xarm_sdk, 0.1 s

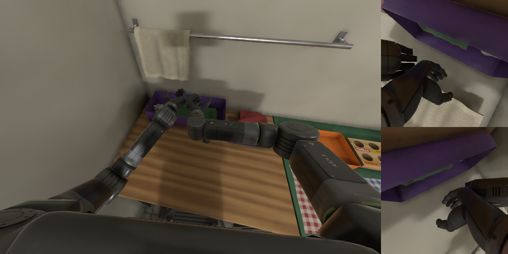R 577 -17 977, 86 -50 6, 46 73 -50, 45, tips 15 17 125, 21 77 125, 4 77 125, -13 77 122, -28 79 109. L 613 150 979, 89 45 6, -42 76 50, 45, tips 15 -17 124, 21 -77 125, 4 -77 125, -12 -77 122, -28 -79 110. Base. Head 5 52. Camera 75 7 1418, 60 5 -80, 9 -100 0
right.set_servo_cartesian([576.6, -17.3, 977.3, -83.6, 60.0, -114.8])
right.set_gripper_position(398)
right.move_thumb(14.8, 16.9, 124.5)
right.move_index(21.1, 76.9, 125.1)
right.move_middle(4.2, 76.8, 125.5)
right.move_ring(-12.8, 76.9, 121.9)
right.move_little(-27.8, 78.9, 109.4)
left.set_servo_cartesian([612.7, 149.9, 978.7, 82.6, 59.6, 110.3])
left.set_gripper_position(397)
left.move_thumb(15.0, -16.9, 124.4)
left.move_index(21.2, -76.7, 125.1)
left.move_middle(4.2, -76.7, 125.2)
left.move_ring(-12.1, -77.4, 122.1)
left.move_little(-27.9, -79.5, 109.6)
base.move(0.0, 0.0, 0.0)
head.move(5.0, 51.9)

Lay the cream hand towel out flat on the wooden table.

right.set_servo_cartesian([578.1, -8.0, 980.7, -75.3, 53.8, -105.9])
right.set_gripper_position(396)
right.move_thumb(15.0, 17.5, 124.5)
right.move_index(21.0, 77.0, 125.1)
right.move_middle(4.2, 76.9, 125.4)
right.move_ring(-12.8, 76.6, 121.8)
right.move_little(-27.8, 78.8, 109.3)
left.set_servo_cartesian([613.9, 158.1, 981.0, 74.0, 53.4, 102.6])
left.set_gripper_position(394)
left.move_thumb(15.1, -17.1, 124.4)
left.move_index(21.1, -76.3, 125.0)
left.move_middle(4.2, -76.7, 125.1)
left.move_ring(-12.0, -77.4, 122.0)
left.move_little(-27.9, -79.6, 109.5)
base.move(-0.2, 0.0, 0.0)
